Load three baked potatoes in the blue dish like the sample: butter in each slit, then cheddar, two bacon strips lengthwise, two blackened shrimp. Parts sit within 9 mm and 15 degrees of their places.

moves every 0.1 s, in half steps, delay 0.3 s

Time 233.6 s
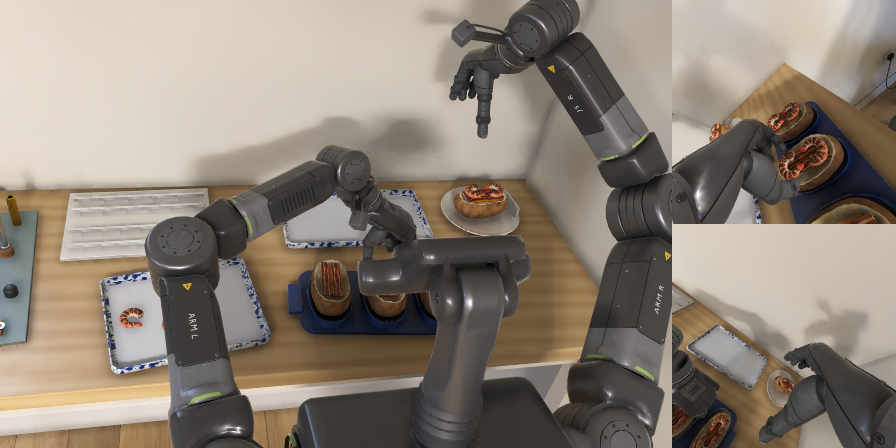C539 R568625484500600500480500598096t515488623i521606624m504606625r487607622l472604602e624626427 L545697467499600500400499491029t515484624i515424625m506457572r490459562l479461557e464657416

L420468472500508500500l501500501e436496473
L400478466500508500500r500501501e422502466
L389490463500510500500r500501501e417508459
L387496461498510500500e419510455
L389500461498510500500e422516452
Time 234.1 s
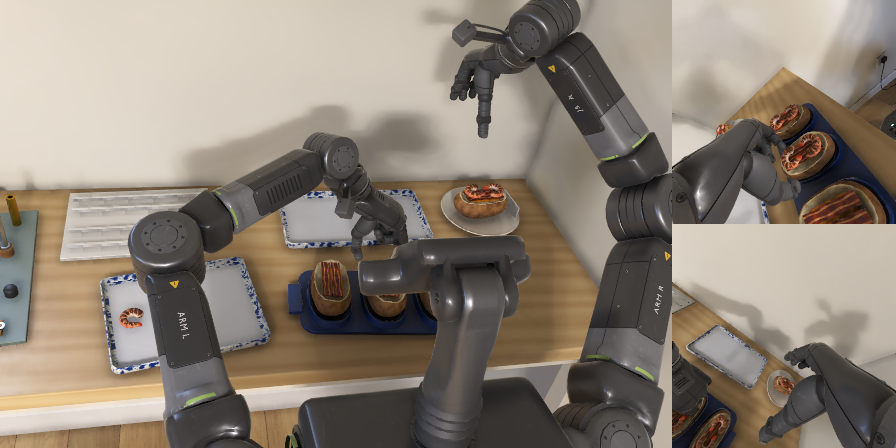C539 R568625483500600500480500598096t515488623i521606624m504606625r487607622l472604602e624626427 L534689464499600501400500494032t515486624i515421625m506457574r490459565l479461559e453654412

L389502461498510500500e426516448
L389506463500510500500
L391506463500510500500
L391512461500510500500
L391512463498510500500e446516444
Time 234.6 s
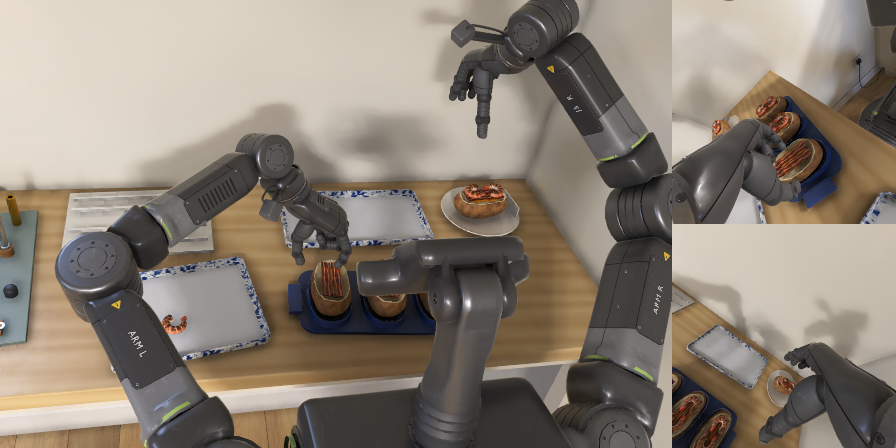C539 R568626484500600500480500598096t515488623i521606624m504606625r487607622l472604602e624627427 L511689456500600500400500501032t515486624i515421625m506457574r490460566l479461559e438656402

L391516463498510502500e452512444
L391516463500510502500e456512444
L391520463500510502500e460516445
L393524463500510500500e464518445
L398528466498510500500e472516454
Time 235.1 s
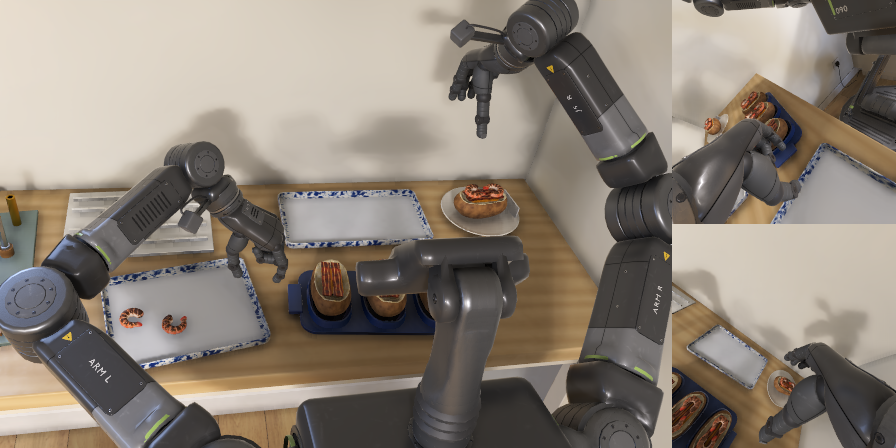C539 R568625484500600500480500598096t515488623i521606624m504606625r487607622l472604602e624626427 L482693447500600500401500510032t515486624i515421625m506457574r490460566l479461559e421661386

L408530469500510500500
L430532474500508502500
L455528482500506502500
L479518490500504502500
L492510495
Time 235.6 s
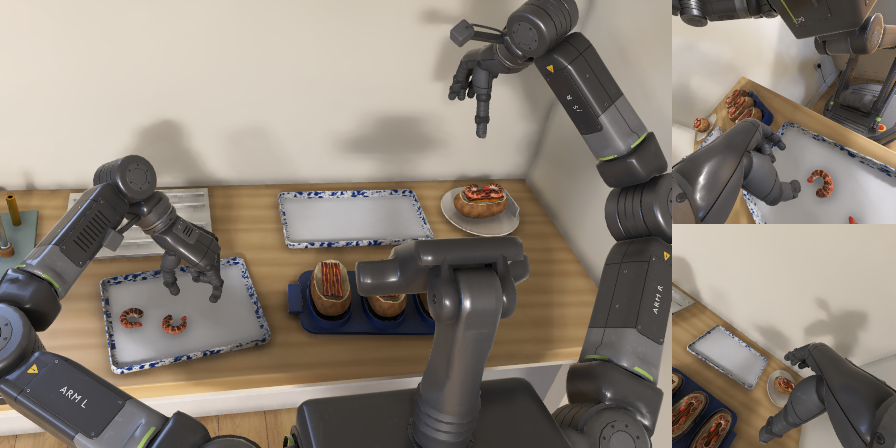C539 R568625483500600500480500598096t515488623i521606624m504606625r487607622l472604602e624627427 L459699439501600500402501518032t515486624i515421625m506457574r490460566l479461559e414665374

hold
hold
L502498498
hold
hold
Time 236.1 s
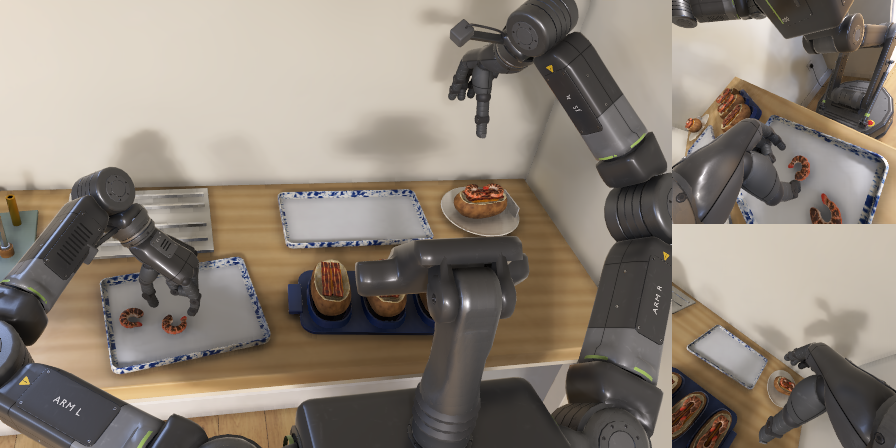C539 R568625483500600500480500598096t515488623i521606624m504606625r487607622l472604602e624626427 L454703438500600500402500520032t515486624i515421625m506457574r490460566l479461559e414666373

hold
hold
L506498500
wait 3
L502520496500506500500
L502540496500510500500
L502550498
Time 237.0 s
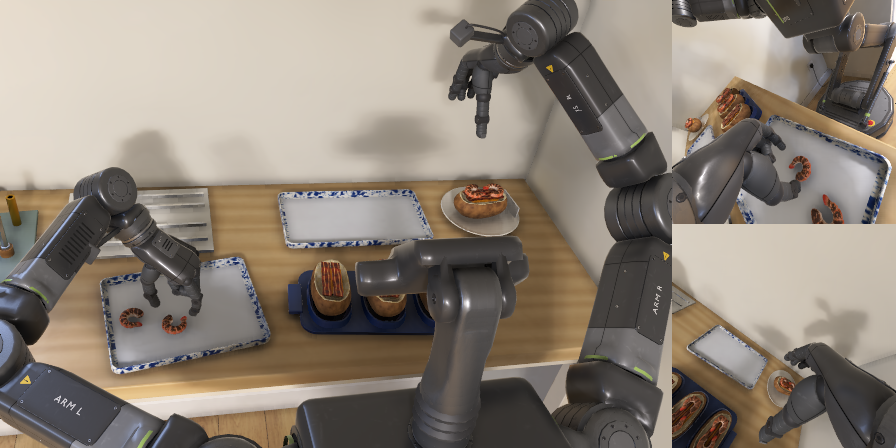C539 R568625483500600500480500598096t515488623i521606624m504606625r487607622l472604602e624626427 L455703438500600500402500520032t515486624i515421625m506457574r490460566l479461559e414666373

L500538500
L500520498500500500500
hold
hold
Lt500497500i500503500
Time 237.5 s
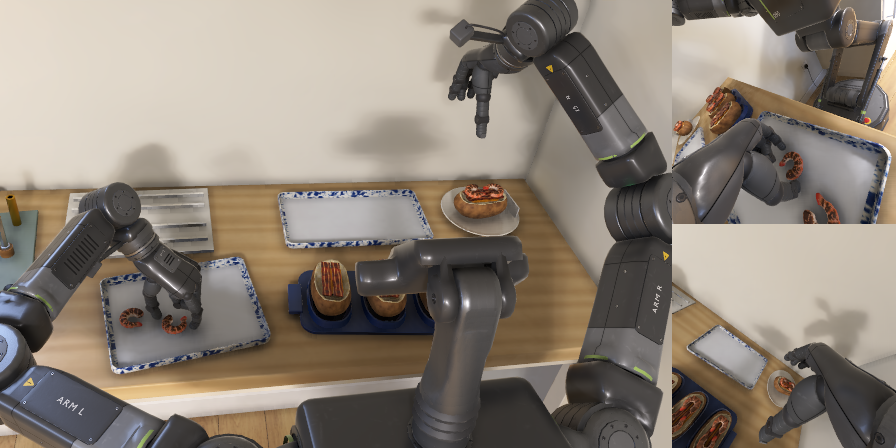C539 R567625484500600500480500598096t515488623i521606624m504606625r487607622l472604602e624626427 L455711438500600500403500525032t515486624i515421625m506457574r490460566l479461559e414669374

Lt500495500i500505500
Lt500495500i500505500
Lt500496500i500505500
Lt500496500i500504500
Lt500496500i500504500
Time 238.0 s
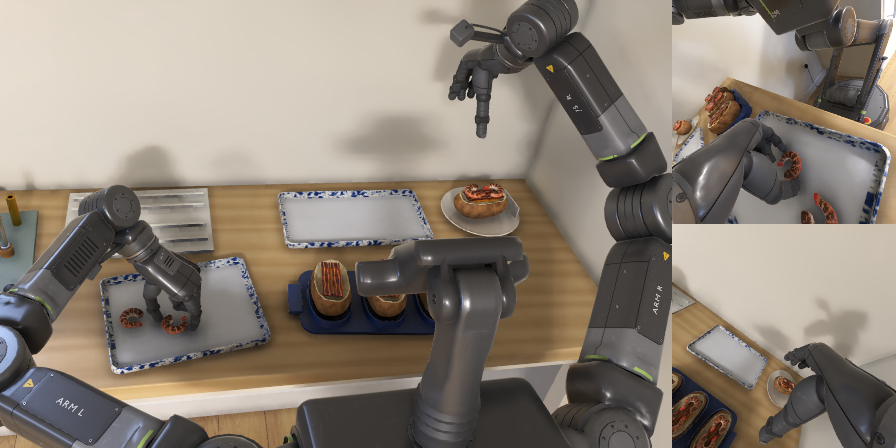C539 R568625483500600500480500598096t515488623i521606624m504606625r487607622l472604602e624626427 L454712438500600500403500525026t515482624i515425625m506457574r490460566l479461559e414670374

Lt500499500i500502500
Lt501495499i501506499m500500498r500500498l500500499
L502496498t501492498i501508498m500500497r500500497l500500497
L502486500m500500497r500500497
L502472500t500492499i501509499m500500497r500500497l501500497
L502452500t500492499i501508499m500500497r500500497e503478508
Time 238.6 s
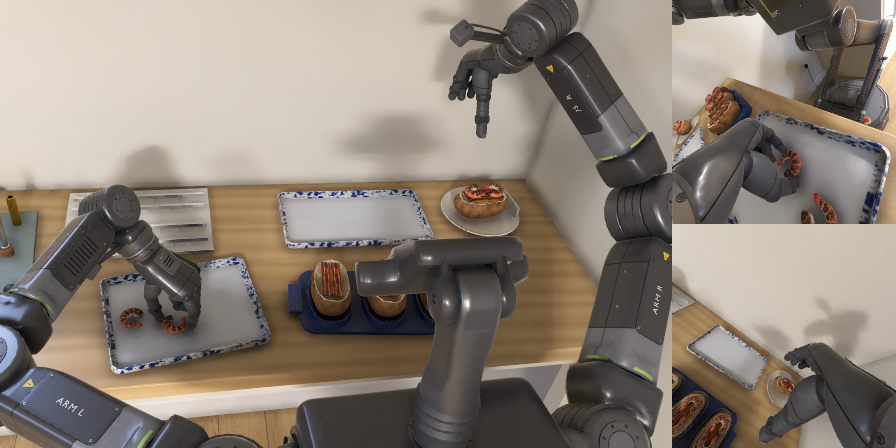C539 R568625483500600500480500598096t515488623i521606624m504606625r487607622l472604602e624626427 L455712438500600500403500525022t515479624i515428625m506457573r490460565l479461559e414670374

L500442498m500500497r500500497l501499498e502474502
L500456496m500500497r500500497l500500498
hold
L502494498m500500497r500499497l500500498
hold
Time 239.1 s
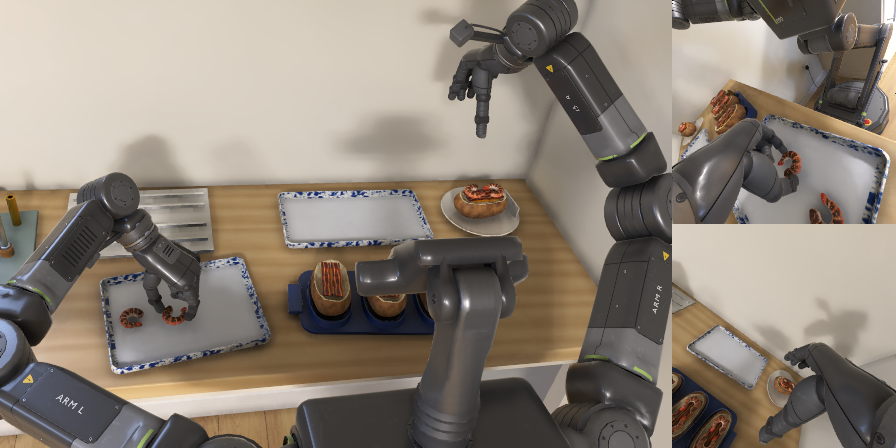C539 R568625483500600500480500598096t515488623i521606624m504606625r487607622l472604602e624626427 L454703438500600500403500525021t515478624i515429625m506457568r491460560l479460554e414666374

hold
L512480501500498500500m500499498r499499499l500499499
L528462504500494500500
L555450512500490500500
L581452518500488500500m500499499r500498499l500499499
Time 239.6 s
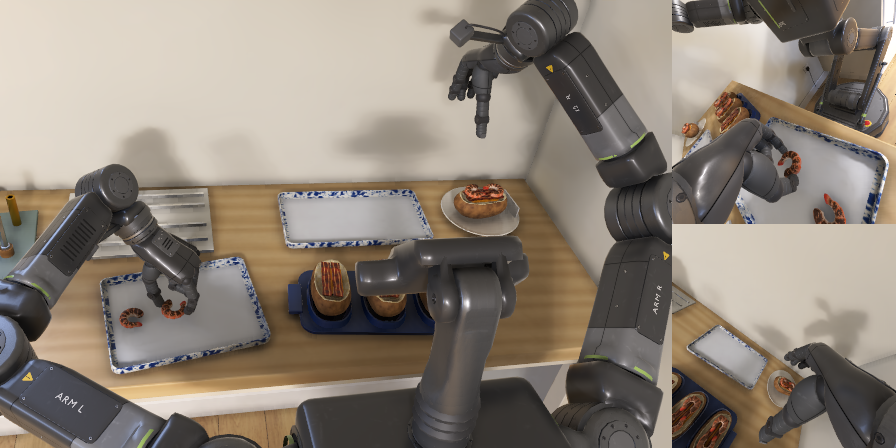C539 R568625484500600500480500598096t515488623i521606624m504606625r487607622l472604602e624626427 L455702438500600500403500524020t515478624i515429625m507457565r491459557l479460552e414665374

L603458522500488500500e527476544
L614464525500488500500
L618472525500488500500
L620480528500486498500
L620486528502486498500e546486558
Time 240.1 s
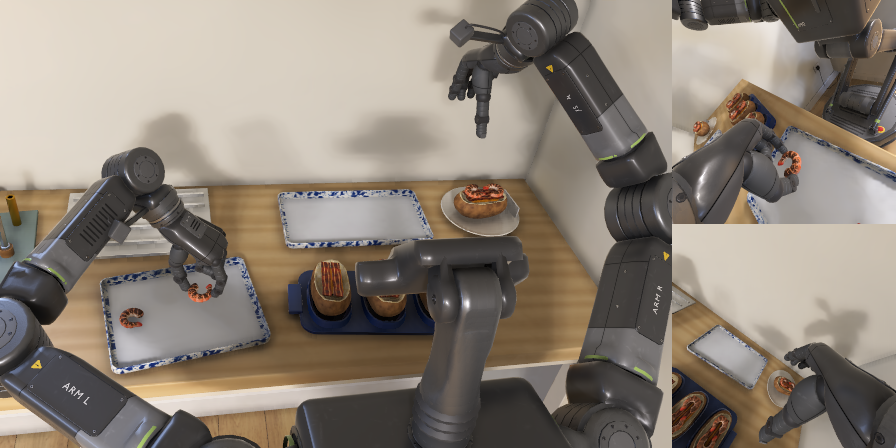C539 R567625483500600500480500598096t515488623i521606624m504606625r487607622l472604602e624626427 L470692442500600500401500517021t515478624i515429625m506455562r490457556l478458551e419661382

L620490528502488498500e550482556
L620498526502488500500e556484559
L618506525500488500500e560488557
L607518523500486500500e554496548
L591526519500486498500e547500540
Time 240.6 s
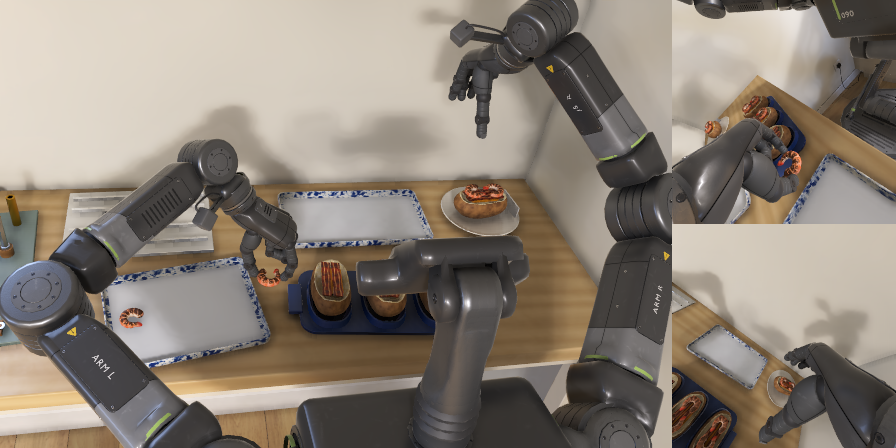C539 R568625484500600500480500598096t515488623i521606624m504606625r487607622l472604602e624626427 L495689448500600500400500507021t515478624i515429625m506455562r490457556l478458551e427658393

L561532513502488498500
L536532507502490498500
L514522503
L504514498500496500500
hold
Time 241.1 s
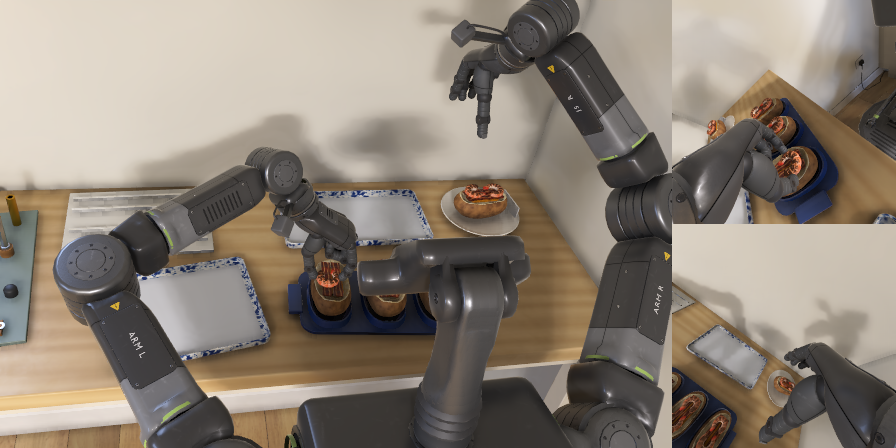C539 R568626484500600500480500598096t515488623i521606624m504606625r487607622l472604602e624627427 L519694454500600499400500496021t515478624i515429625m506455562r490457556l478458551e439657404

hold
hold
hold
hold
L498498498
hold
